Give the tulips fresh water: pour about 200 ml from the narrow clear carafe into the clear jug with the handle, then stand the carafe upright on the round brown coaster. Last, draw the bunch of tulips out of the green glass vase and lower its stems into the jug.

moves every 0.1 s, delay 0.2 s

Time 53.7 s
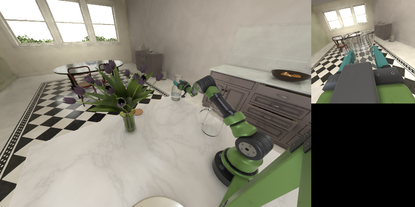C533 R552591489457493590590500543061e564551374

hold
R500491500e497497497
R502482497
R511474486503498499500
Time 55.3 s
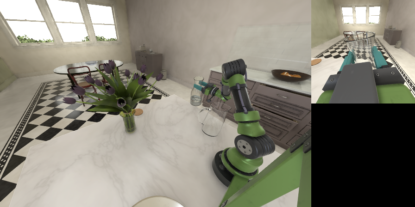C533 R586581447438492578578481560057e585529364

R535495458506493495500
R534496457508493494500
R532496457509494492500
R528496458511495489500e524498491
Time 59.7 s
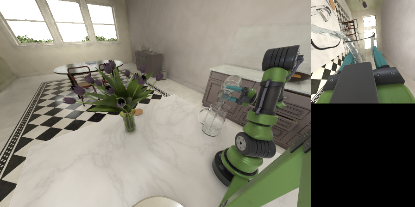C533 R607571395420500560496400495057e603515342

R500498500504500497500
R500498500504500497500
R500498499504500497500
R500498499504500497500
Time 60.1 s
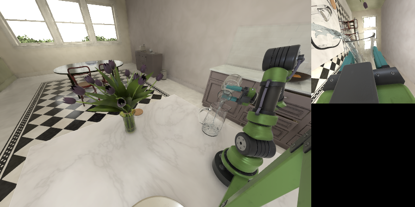C533 R607571394420501560494400493057e603514341

R499498500504500497500
R499498500
R500498499503500498500
R500498499504500498500
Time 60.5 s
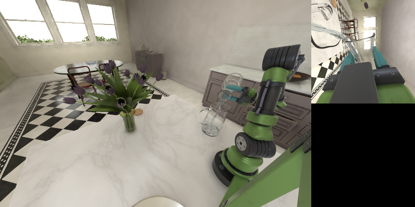C533 R607571394420501560491401490057e602514341

R500498500503500498500
R501500501500500500500
R502502502496500504500
R503504503492500507500
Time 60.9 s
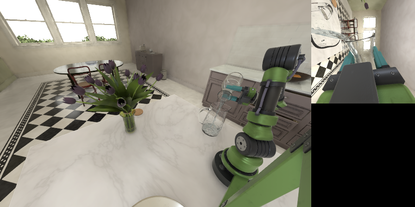C533 R607570394420501560490401488057e602514340

R504506504490500509500
R504507504489500510500
R503507504489500510500
R502507503489500510500e506506510
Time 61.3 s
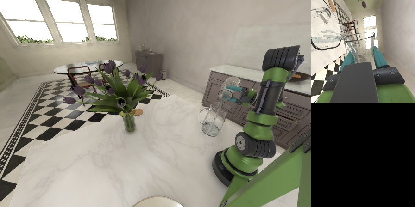C533 R608572395420500560501400502057e604515342

R503506503489500510500
R503505504489501510500
R503503504489500510500
R504502504490500509500
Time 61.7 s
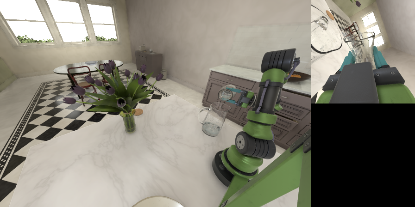C533 R609576396420498560517403519057e608518346

R504501504492500507500e503503504
R502500503496500504500
hold
hold
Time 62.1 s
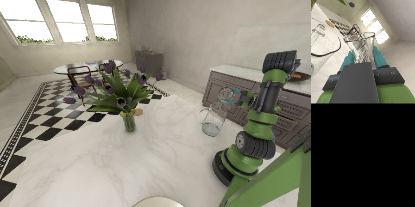C533 R610577398420496560532413537057e610519347

hold
hold
hold
hold
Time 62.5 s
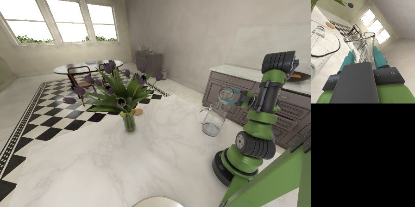C533 R611578399420496560534415540057e610519348

hold
hold
hold
hold
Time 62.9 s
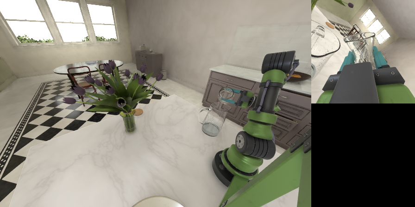C533 R611578399420496560534415540057e610519348

hold
R500499500501500499500
hold
hold
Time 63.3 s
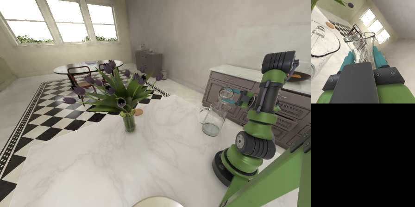C533 R611578399420496560534415540057e610519348

hold
hold
hold
hold
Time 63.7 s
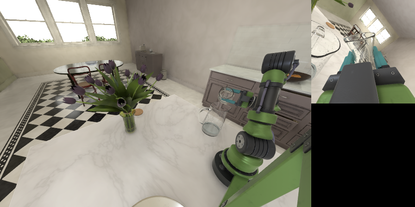C533 R611578399420496560534415540057e610519348

hold
hold
hold
hold
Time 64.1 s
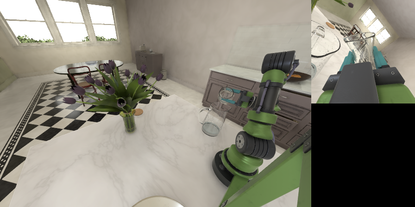C533 R611578399420496560534415540057e610519348

hold
hold
hold
hold
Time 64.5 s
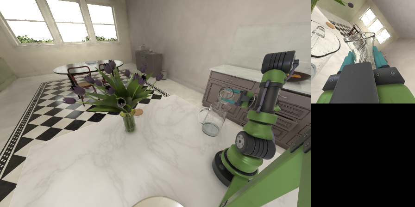C533 R611578399420496560534415540057e610519348

hold
hold
hold
hold
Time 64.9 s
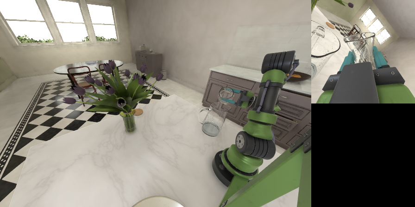C533 R611578399420496560534415540057e610519348

hold
hold
hold
hold
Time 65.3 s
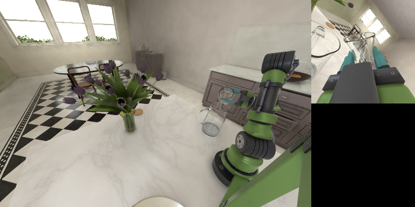C533 R611578399420496560534415540057e610519348

hold
hold
hold
hold
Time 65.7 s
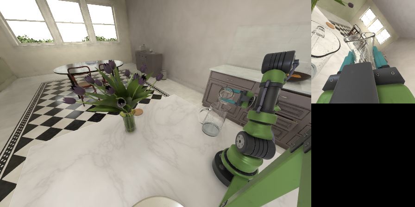C533 R611578399420496560534415540057e610519348

hold
hold
hold
hold
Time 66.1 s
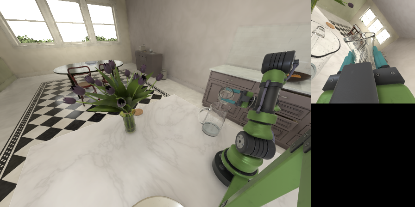C533 R611578399420496560534415540057e610519348

hold
hold
hold
hold
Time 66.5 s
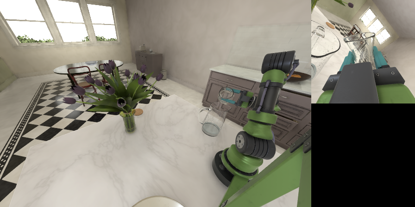C533 R611578399420496560534415540057e610519348

hold
hold
hold
hold
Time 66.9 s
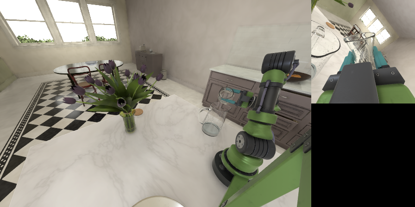C533 R611578399420496560534415540057e610519348

hold
hold
hold
hold
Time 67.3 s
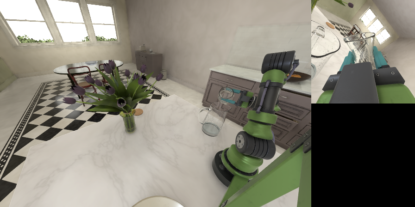C533 R611578399420496560534415540057e610519348

hold
hold
hold
hold
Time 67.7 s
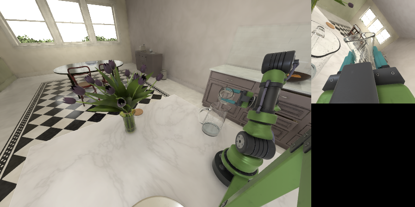C533 R611578399420496560534415540057e610519348

hold
hold
hold
hold
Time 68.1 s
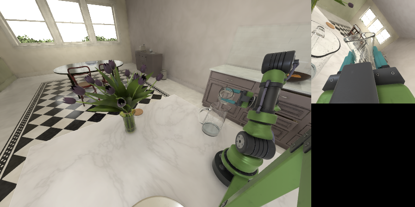C533 R611578399420496560534415540057e610519348

hold
hold
hold
hold
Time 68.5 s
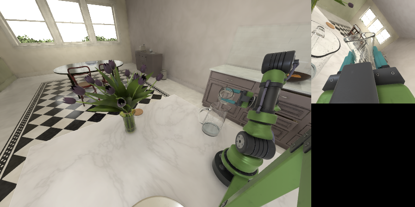C533 R611578399420496560534415540057e610519348

hold
hold
hold
hold
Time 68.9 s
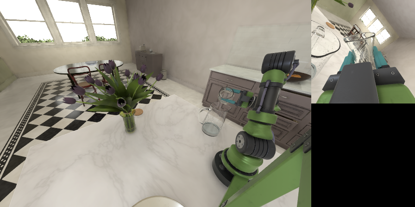C533 R611578399420496560534415540057e610519348

hold
hold
hold
hold
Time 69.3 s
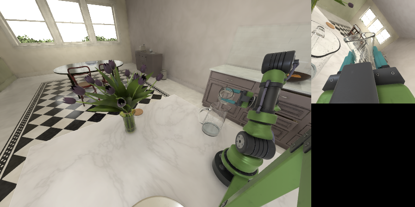C533 R611578399420496560534415540057e610519348

hold
hold
hold
hold
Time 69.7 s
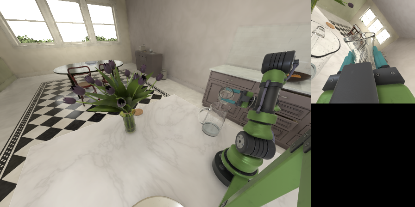C533 R611578399420496560534415540057e610519348

hold
hold
R502497502500500501500
R503495504497500503500
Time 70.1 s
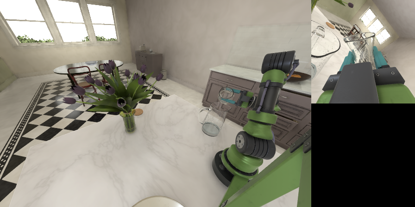C533 R611578399420496560534415540057e610519348

R505493507493500506500e500500500
R506491510490500509500e499501502
R505491513489500510500e499501502
R502491514488500510500e497501503
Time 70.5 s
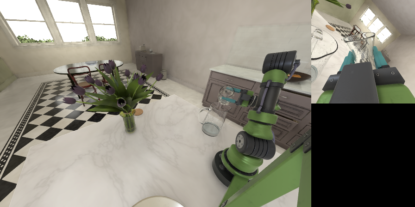C533 R612576400420496560540421547057e610519348

R497491515487499511500e495500502
R492492516487498511500
R480494519488497510500
R468496520488496509500
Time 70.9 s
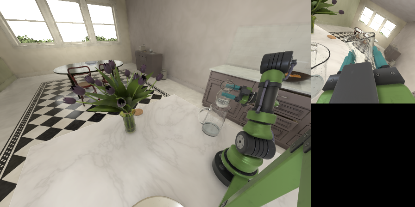C533 R613573405421495561550437560057e609520349

R457500519491495506500
R451503518495495503500
R447505517496494502500
R447505516496494502500
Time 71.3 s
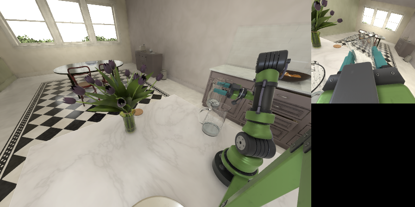C533 R600572415418495557554461575057e603519349

R447505516496494501500
R447505516496494501500
R447505516496494502500
R447505516496495502500
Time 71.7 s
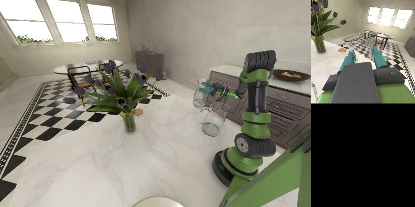C533 R580574421414496551549467581057e594519352

R447504517496495502500
R448504517496494502500
R448504517496494502500e478513512
R448505516496494501500e477514512
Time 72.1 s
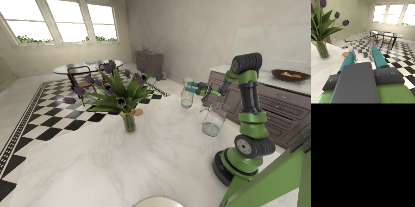C533 R554577429409496542542476588057e586522355

R447505516496494501500e478516513
R448504517496495502500e480518513
R447504517496495502500e480520514
R448504517496495502500e480522514
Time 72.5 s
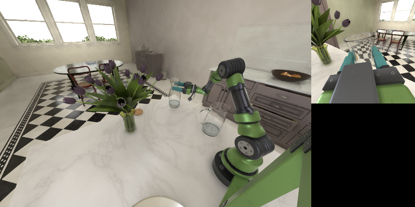C533 R534579435406497534534482592057e577528361

R447504515496495502500e479524513
R447504512496495502500e479525511
R446503507496495502500e478524508
R447503502497496502500
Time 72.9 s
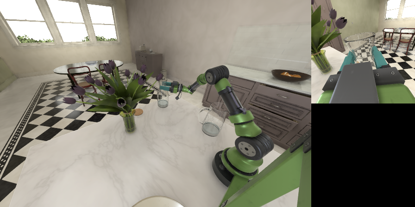C533 R508582443403495526526490596057e568537366

R450503497498497501500
R455503493498498501500
R458502489498498501500
R460502486
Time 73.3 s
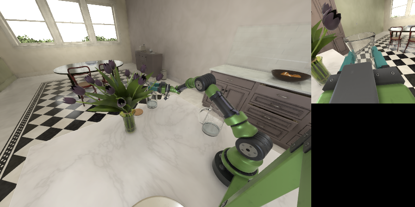C533 R485584444402494519519496598057e559547369

R461502483500499500500
R464502481
R470502482
R478502484e488504492
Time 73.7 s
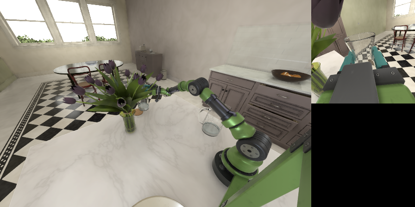C533 R467586438402494517517498598057e551551366

R488503489e492503495
R496505494e496503498
R500503498500500500500e499502501
R500501499e500502501
